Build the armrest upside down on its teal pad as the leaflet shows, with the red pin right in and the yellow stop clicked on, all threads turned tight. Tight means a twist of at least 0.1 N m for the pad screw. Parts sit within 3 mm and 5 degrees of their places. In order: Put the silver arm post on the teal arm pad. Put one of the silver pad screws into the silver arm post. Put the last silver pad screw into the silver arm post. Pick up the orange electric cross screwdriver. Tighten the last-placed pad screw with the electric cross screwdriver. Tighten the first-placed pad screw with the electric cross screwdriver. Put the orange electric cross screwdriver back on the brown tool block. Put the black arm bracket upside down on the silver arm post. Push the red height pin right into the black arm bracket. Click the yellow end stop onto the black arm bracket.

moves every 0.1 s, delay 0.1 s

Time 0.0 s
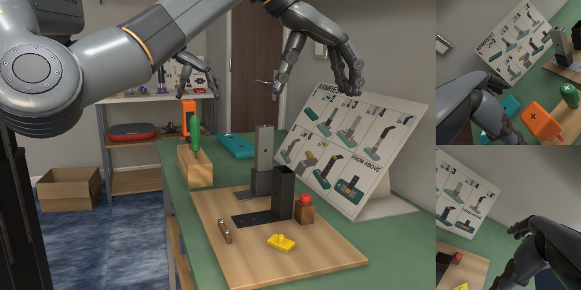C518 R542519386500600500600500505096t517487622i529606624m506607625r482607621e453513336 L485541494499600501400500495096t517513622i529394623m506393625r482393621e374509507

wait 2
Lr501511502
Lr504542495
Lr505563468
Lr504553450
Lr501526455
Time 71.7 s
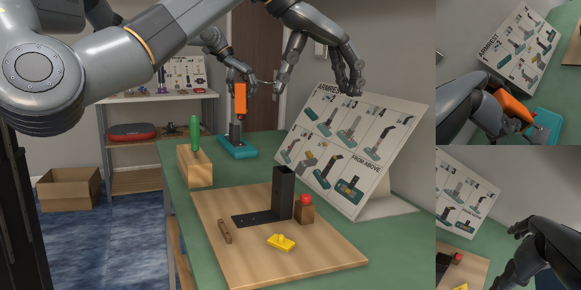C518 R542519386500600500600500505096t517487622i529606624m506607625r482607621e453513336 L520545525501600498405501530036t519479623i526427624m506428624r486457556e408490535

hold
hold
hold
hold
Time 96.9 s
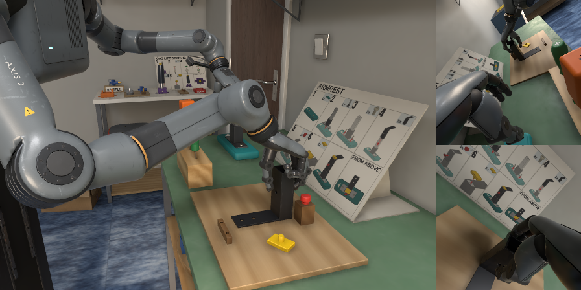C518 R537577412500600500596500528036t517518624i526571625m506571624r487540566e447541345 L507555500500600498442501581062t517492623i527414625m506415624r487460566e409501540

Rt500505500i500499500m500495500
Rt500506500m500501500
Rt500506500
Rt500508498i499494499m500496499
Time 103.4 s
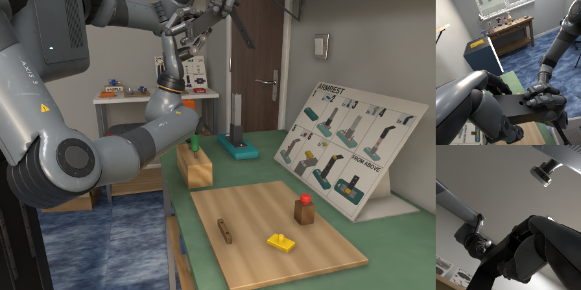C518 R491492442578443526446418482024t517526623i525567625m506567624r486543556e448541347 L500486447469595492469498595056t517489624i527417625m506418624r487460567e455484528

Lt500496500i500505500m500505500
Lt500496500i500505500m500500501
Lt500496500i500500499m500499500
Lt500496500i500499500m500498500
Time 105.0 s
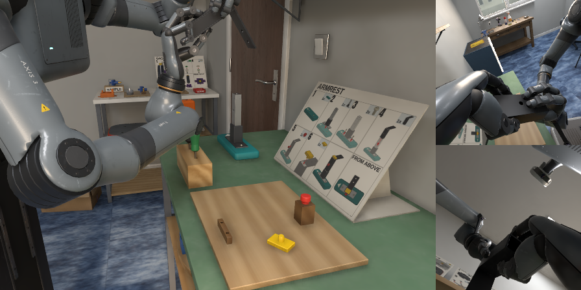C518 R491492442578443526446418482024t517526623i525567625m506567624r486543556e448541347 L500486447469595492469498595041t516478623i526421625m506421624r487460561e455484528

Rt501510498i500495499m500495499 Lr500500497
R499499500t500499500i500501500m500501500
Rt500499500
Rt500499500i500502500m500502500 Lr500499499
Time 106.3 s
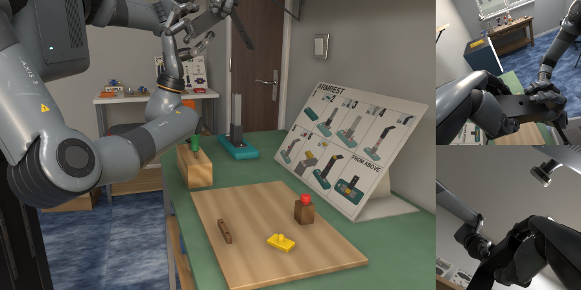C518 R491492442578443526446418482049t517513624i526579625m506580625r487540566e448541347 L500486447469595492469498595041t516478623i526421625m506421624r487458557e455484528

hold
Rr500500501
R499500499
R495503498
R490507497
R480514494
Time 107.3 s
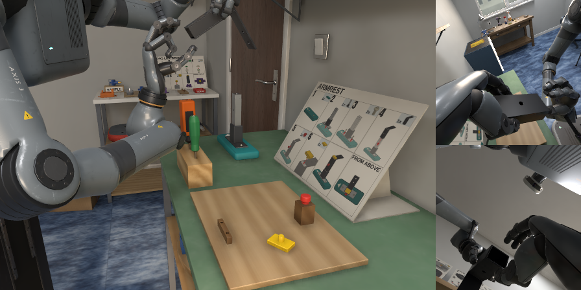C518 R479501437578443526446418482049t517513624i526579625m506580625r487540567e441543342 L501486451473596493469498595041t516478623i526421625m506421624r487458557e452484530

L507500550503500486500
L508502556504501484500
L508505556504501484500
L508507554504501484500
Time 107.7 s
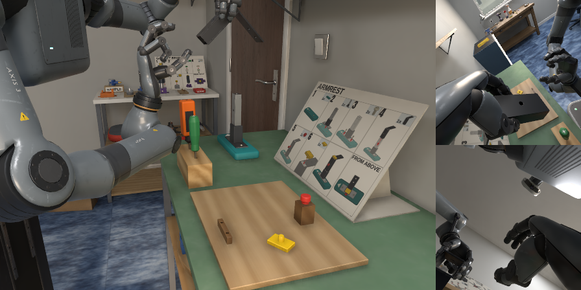C518 R478501438578443526446418482049t517513624i526579625m506580625r487540567e440543341 L504488474495600499470499595041t516478623i526421625m506421624r487458557e437484538

L508509553504500484500
L508512553505500484500t507462485r500499500
L508516554505500484500
L507520552505501484500
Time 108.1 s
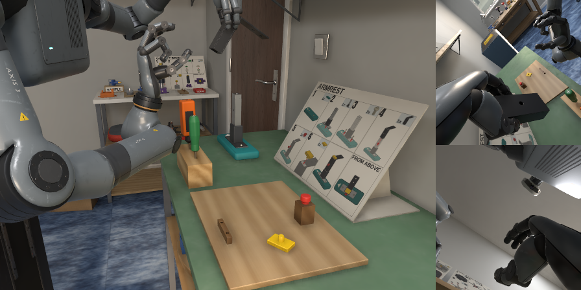C518 R478501438578443526446418482049t517513624i526579625m506580625r487540567e440543341 L508493497518598505471500596041t518478623i526421625m506421624r486457557e423489541

L507523550505501484500
L507526549505500484500e474527496
L507529547504500484500e474527494
L506532545504500484500e477529491
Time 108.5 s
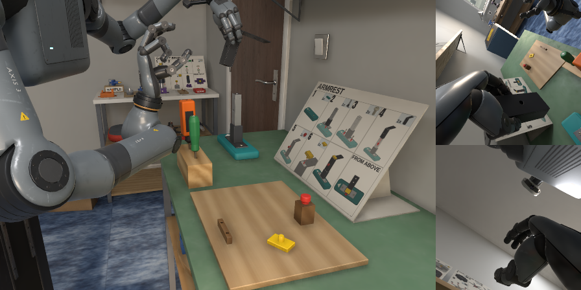C518 R478501438578443526446418482049t517513624i526579625m506580625r487540567e440543341 L512504518540591511473501596041t519478623i526421625m506421624r486457557e412501540

L505535543505500484500t503462486
L505537539505500486500
L504535532504500488500
L502528519502500492500
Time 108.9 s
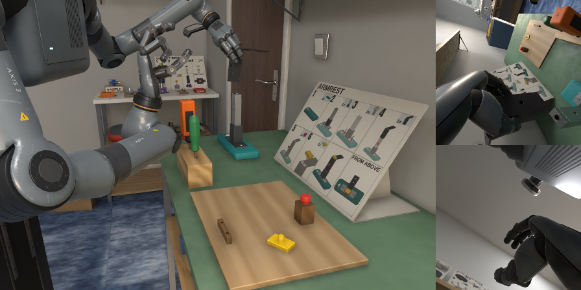C518 R478501438578443526446418482049t517513624i526579625m506580625r487540567e440543341 L515519535558580515474501597041t519478624i526421625m506422624r486457557e404513534

L500518507501500496500
L500507500
hold
hold
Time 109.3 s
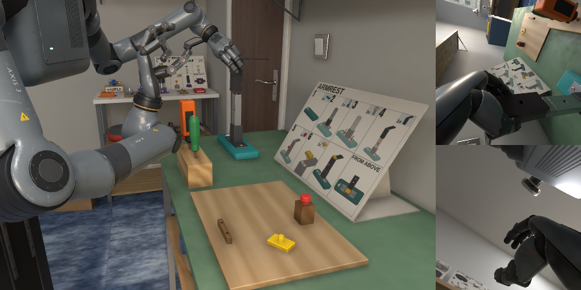C518 R478501438578443526446418482049t517513624i526579625m506580625r487540567e440543342 L515524537561578516474501597041t519478624i526421625m506422624r486457557e403515533

Lt502462486
hold
hold
R499499499
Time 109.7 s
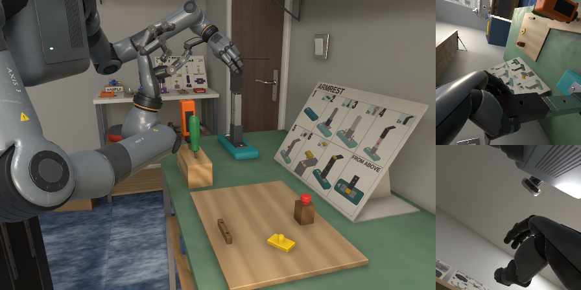C518 R478501438578443526446418482049t517513624i526579625m506580625r487540567e440543342 L515524537561578516474501597041t517478623i526421625m506421624r486457557e403515533

L499497499
hold
R499500499
L499498499
hold
L499499499501500499500
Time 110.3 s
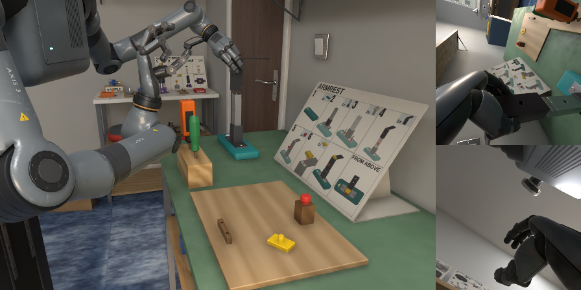C518 R478501438578443526446418482049t517513624i526579625m506580625r487540567e440543341 L515524537561578516474501597041t517478623i526421625m506421624r486457557e403515533

L499501500502500498500
L499502500503500498500
L499502500503501498500
L500501500502501498500
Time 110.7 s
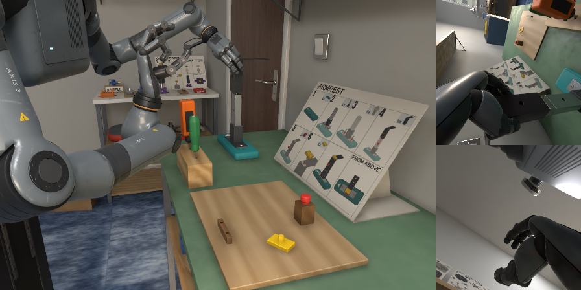C518 R478501438578443526446418482049t517513624i526579625m506580625r487540567e440543341 L515525538562576518475498597041t517478623i526421625m506421624r486457557e402516532

hold
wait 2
L499498499
L498500499
L499502499
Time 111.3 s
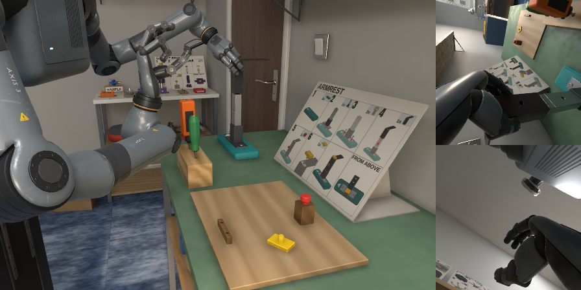C518 R478501438578443526446418482049t517513624i526579625m506580625r487540567e440543341 L515526538563575518475497597041t517478623i526421625m506421624r486457557e402516532

L499503499
L499503500
L499503500
L499503499
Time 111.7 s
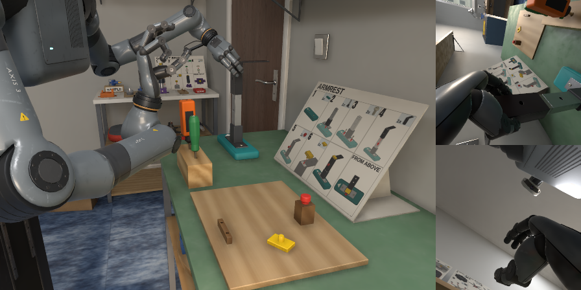C518 R478501438578443526446418482049t517513624i526579625m506580625r487540567e440543341 L515528538563575518475497597041t517478623i526421625m506421624r486457557e401517532

L499503499
L499502499
hold
L499499499
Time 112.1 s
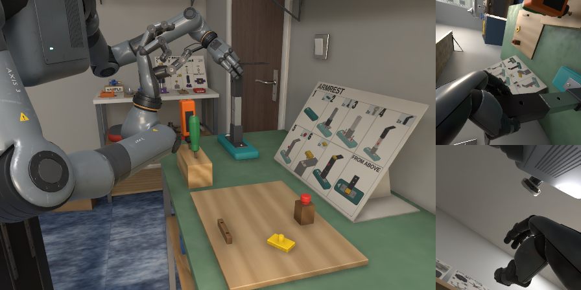C518 R478501438578443526446418482049t517513624i526579625m506580625r487540567e440543341 L515530538563575518475497597041t517478623i526421625m506421624r486457557e401518531

hold
hold
L499508499
L499519500
L499529500
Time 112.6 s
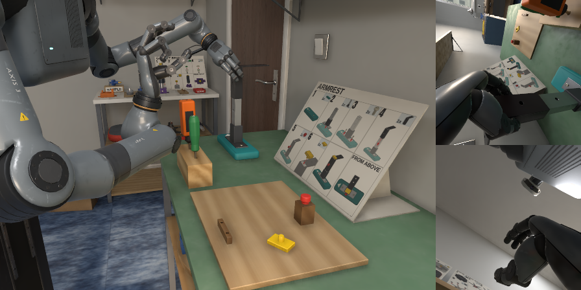C518 R478501438578443526446418482049t517513624i526579625m506580625r487540567e440543341 L515534538563575518475497597041t517478623i526421625m506421624r486457557e400519530

L498534500
L498537500
L498536500
L498529500
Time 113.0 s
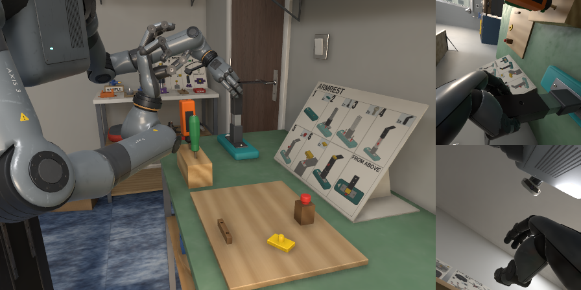C518 R478501437578443526446418482049t517513624i526579625m506580625r487540567e440543341 L515550538563575518475498597041t517478623i526421625m506421624r486457557e399524526

L498521500
L498512500
L498507500
L498503500
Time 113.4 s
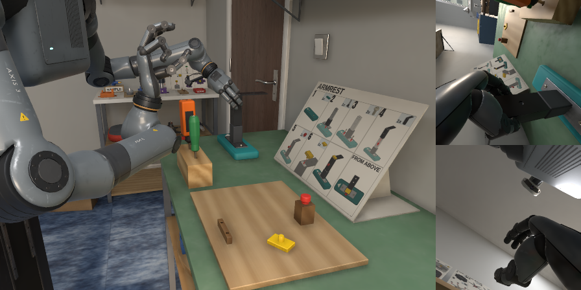C518 R478501437578443526446418482049t517513624i526579625m506580625r487540567e440543341 L515556538563575518475498597041t517478623i526421625m506421624r486457557e399525525

hold
L499502500
hold
L500500500500500500500
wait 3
Lt503467489i499518497m500517496
Lt501486497i500508499m500507499
Lt500501500i500499500m500499500
Lt500501500i500499500
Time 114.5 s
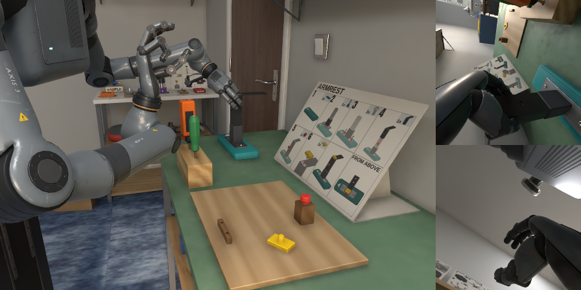C518 R478501437578443526446418482049t517513624i526579625m506580625r487540567e440543341 L515556538563575518475498597042t516479623i527421625m506421625r486457557e399525525

Lt500501500i500498500m500498500
Lt500501500i500498500m500498500
Lt500504500i500496500m500496500
Lt500515500i501491500m500491500r500500503
Li501490500m500490500r500502507
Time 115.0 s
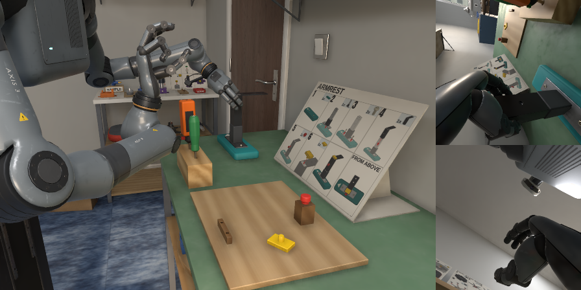C518 R478501437578443526446418482049t517513624i526579625m506580625r487540567e440543341 L515556538563575518475498597050t516483624i527416625m506416625r486457557e399525525

Li501494500m500494500r501504508
Lt500503500i500499500m500500499r500502509
Li500503500m500503500
Lm500503500r500499506
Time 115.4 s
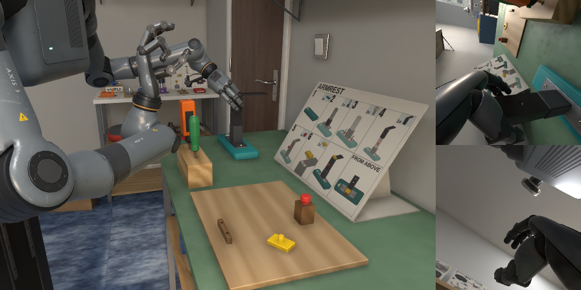C518 R478501437578443526446418482049t517513624i526579625m506580625r487540567e440543341 L515556538564575518475498597069t516495624i528409625m506410624r487460566e399525525

L497496500i500503500
L494492499
L488481497r500500498
L483469495r500500496
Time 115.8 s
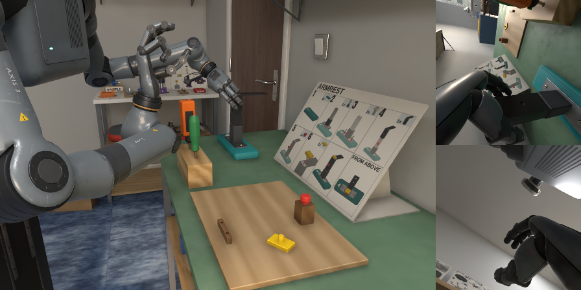C518 R478501438578443526446418482049t517513624i526579625m506580625r487540567e440543341 L513554538563575518475498597066t516495624i527412625m506412625r487460571e396525525

L483468495
L487474496
L493485498
L498495500
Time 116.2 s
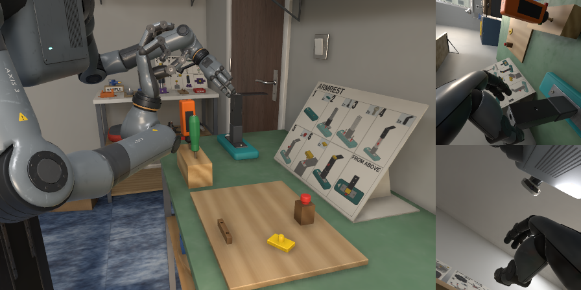C518 R478501437578443526446418482049t517513624i526579625m506580625r487540567e440543341 L507542536564575519475498597066t516495624i527412625m506412625r487460567e391522526

hold
hold
hold
hold
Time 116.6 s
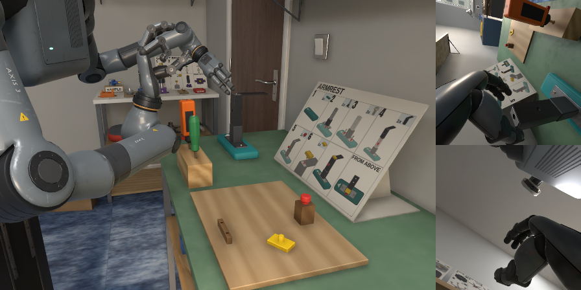C518 R478501438578443526446418482049t517513624i526579625m506580625r487540567e440543341 L507541536563575518475498597066t516495624i527412625m506412625r487460567e391522526

hold
L501501500
hold
hold
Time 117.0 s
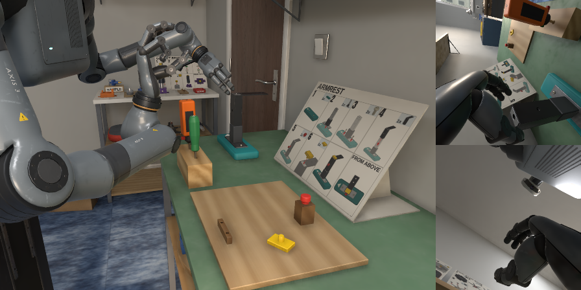C518 R478501437578443526446418482049t517513624i526579625m506580625r487540567e440543341 L507542536563575518475498597066t516495624i527412625m506412625r487460567e391522526

hold
Le497494504
L500500501e491479513
L500499502501499500500e488466520
Le489460521
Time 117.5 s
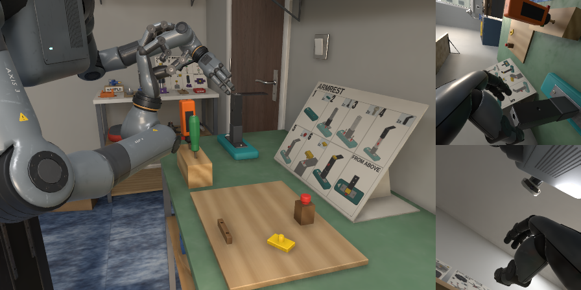C518 R478501437578443526446418482049t517513624i526579625m506580625r487540567e440543341 L507542536563575519475497597066t516495624i527412625m506412625r487460567e388514531

L499499500e492458519
Le495458516
L500499500e499457514
L500499501e501460511
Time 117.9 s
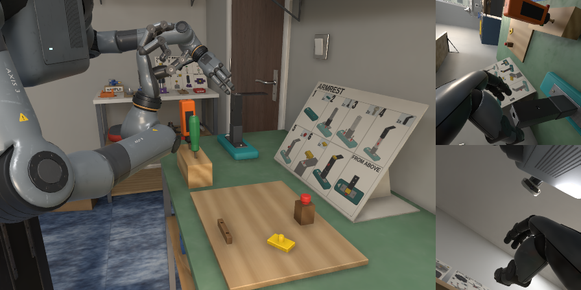C518 R478501437578443526446418482049t517513624i526579625m506580625r487540567e440543341 L507542536563575519474497597066t516495624i527412625m506412625r487460567e386496538

Le504460509
Le505469506
hold
hold
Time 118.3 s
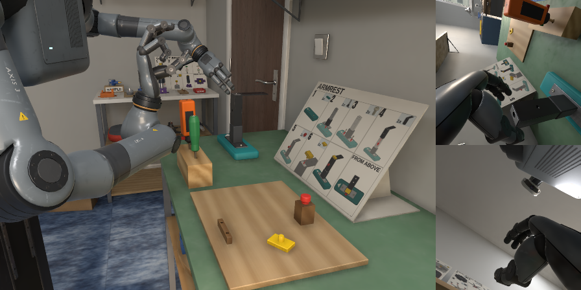C518 R478501437578443526446418482049t517513624i526579625m506580625r487540567e440543341 L507542536563575519475497597066t516495624i527412625m506412625r487460567e387483541

hold
L505494494500500501500t501497500i500504500m500504500
L512488486499500502500t501492500i499509500m500510500
L521481474499500504500t501497500i500501500m500502500
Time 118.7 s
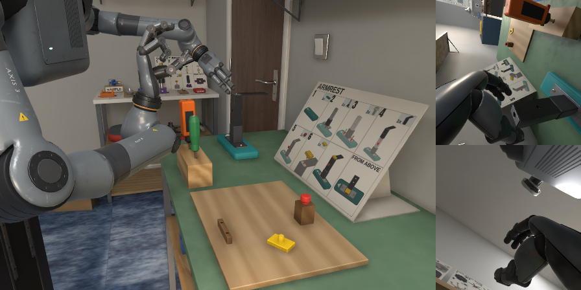C518 R478501438578443526446418482049t517513624i526579625m506580625r487540567e440543341 L508540534562576518475497597063t517493624i527414625m506414625r487460567e390481541

L526477467498500506500t501484499i499507500m500507499r500500498e533466505
L525479467498500506500t500498500i500503500m500503500r500500499
L521484470498500505500t499497500r500500501
L519487472498501504500t500492499i500506499m500506499r500501500
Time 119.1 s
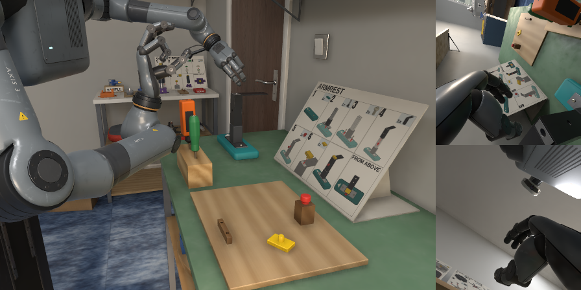C518 R478501437578443526446418482049t517513624i526579625m506580625r487540567e440543341 L518532522556581517474498597046t517484624i526421625m506421624r487460566e404467543

L515490476499501503500t499500500i500501500m500501500r500500501
L512493481499500503500t500501500
L511495481499500503500
L511496481499501503500e511528504
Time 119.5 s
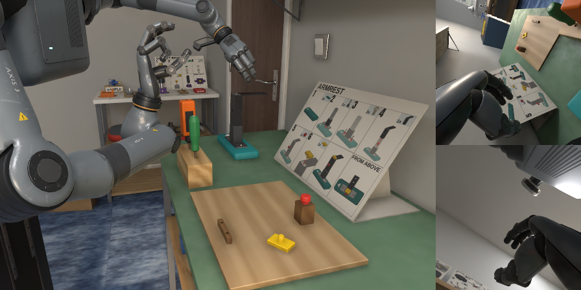C518 R478501437578443526446418482049t517513624i526579625m506580625r487540567e440543341 L524528513551584516474497597044t517483624i526423625m506423624r487460567e412465542

L511496481499501502500e511531503
L515496473498500504500e521533501
L521497460498500506500
L524499451498500506500
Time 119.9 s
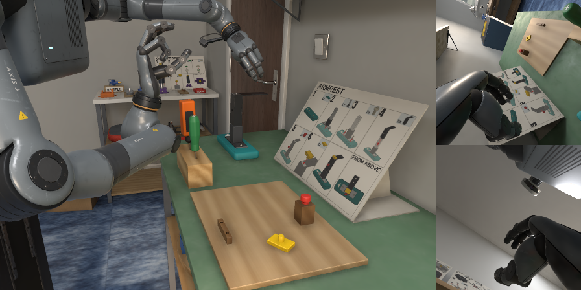C518 R478501438578443526446418482049t517513624i526579625m506580625r487540567e440542342 L530527503547587514474498597046t517484624i526422625m506422625r487460567e422479543

L523502448498500506500
L520506449498500507500
L518509450498500507500
L515512450498500506500
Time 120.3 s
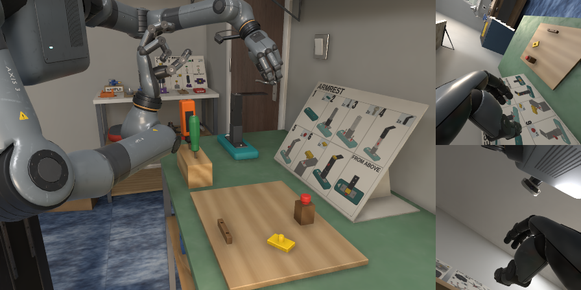C518 R478501437578443526446418482049t517513624i526579625m506580625r487540567e440542341 L540529481537592512474498597046t517484624i526422625m506422625r487460567e441491535

L514515450498500506500
L512518451498500506500
L510520451498501507500
L508522452498500507500
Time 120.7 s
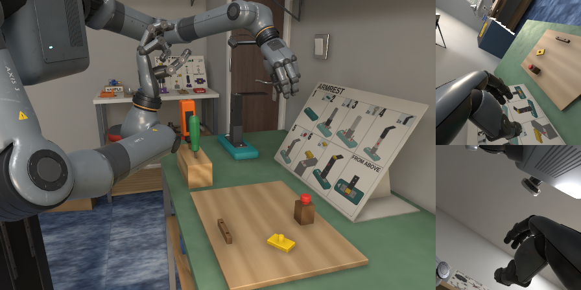C518 R478501437578443526446418482049t517513624i526579625m506580625r487540567e440542341 L546536460528596509474498597046t517484624i526422625m506422625r487460567e456498524

L507522453498500506500
L505523453497500506500
L503525453497500506500
L502526453498500506500
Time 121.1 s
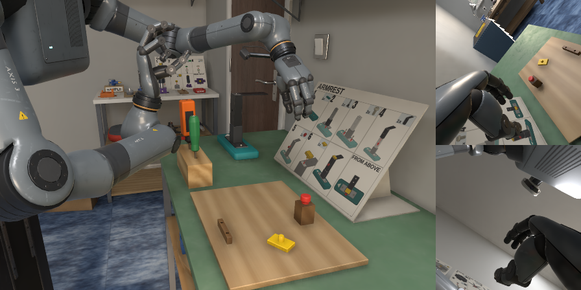C518 R478501437578443526446418482049t517513624i526579625m506580625r487540567e440542341 L549546440517598505474499597046t517484624i526422625m506422625r487460567e466504510

L501526454498500506500
L500526453498500507500
L499526454498499507500
L498526457498499506500
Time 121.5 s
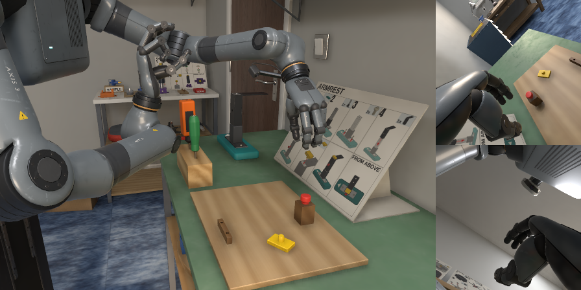C518 R478501437578443526446418482049t517513624i526579625m506580625r487540567e440542342 L550558420507600503474499597046t517484624i526422625m506422625r487460567e473508493

L497526463498500504500e507505469
L497523476498500503500
L499517489
L500509497
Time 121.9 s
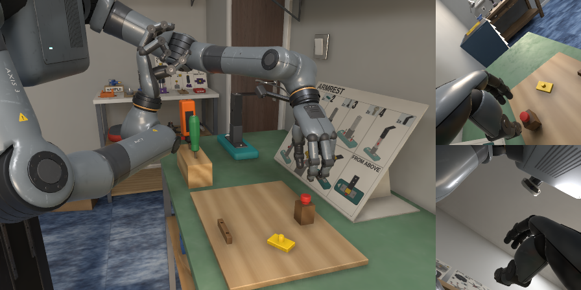C518 R478501437578443526446418482049t517513624i526579625m506580625r487540567e440543341 L549568406500600500474500596046t517484624i526422625m506422625r487460567e475510482

hold
hold
L500500500
Lt500499500i500501500m500501500
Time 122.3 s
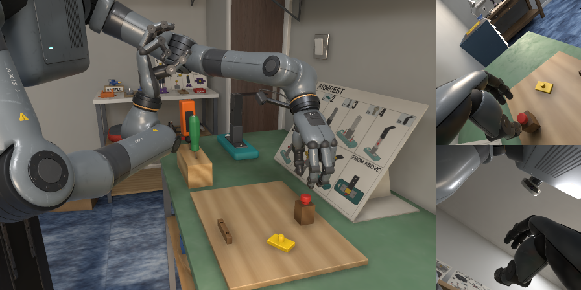C518 R478501437578443526446418482049t517513624i526579625m506580625r487540567e440543341 L549570406500600500473500596046t517484624i526422625m506422625r487460567e475510482

L499505501t500495500i500505500m500505500
L498510503
L498518504501499500500t500495500i499505500m500505500
L499524503t500496500i499505500m500505500
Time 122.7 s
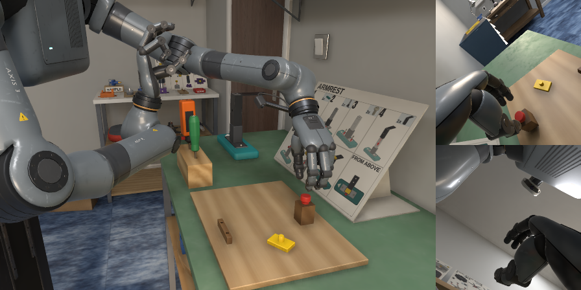C518 R478501437578443526446418482049t517513624i526579625m506580625r487540567e440543341 L548574407500600500473500596036t517480624i526427625m506427625r487460567e474512482

L499524501t500496500i499506500m500505500
L500519500t500496500i499506500m500505500
L500511499t500496500i499506500m500505500
Lt500495500i499506500m500505500
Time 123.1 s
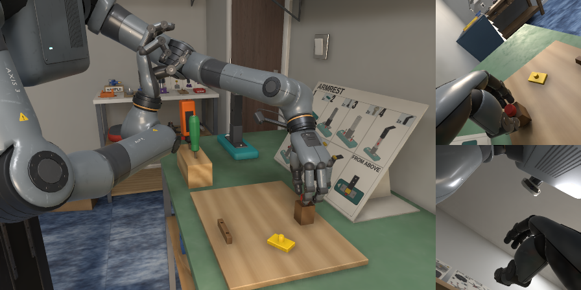C518 R478501437578443526446418482049t517513624i526579625m506580625r487540567e440543341 L548582407500600501473499596026t517475624i525434625m506433625r487460567e473514479

Lt500495500i499506500m500505500
L500500501t500495500i499506500m500505500
Lt500495500i500501500m500500499
Lt500495500m500499500
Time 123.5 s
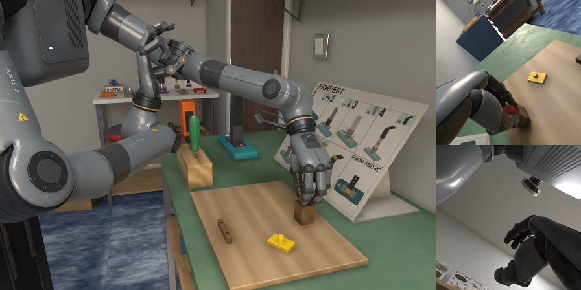C518 R478501437578443526446418482049t517513624i526579625m506580625r487540567e440543341 L548582406501600501473500596016t517470624i525439625m506437625r487460567e473514479

Lt501490497i499507498m500506498r500500499
Lt502477491i499516494m500514494r500500497
Lt504466483i498523490m500521490
Lt505465482i498522490m500520490r500500497
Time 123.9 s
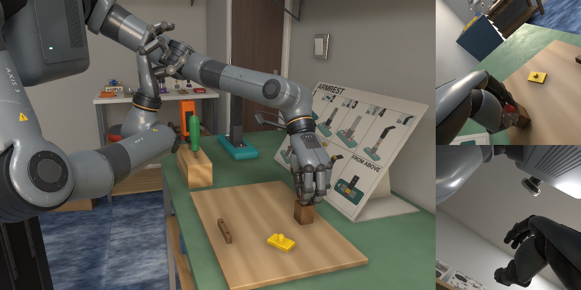C518 R478501437578443526446418482049t517513624i526579625m506580625r487540567e440543341 L548582407500600501473500596012t517467623i525440625m506438624r487460565e473514479

Li498521491r500500497
L500496500t505465483r500500497
L500491500r500500497
L500481501r500500497
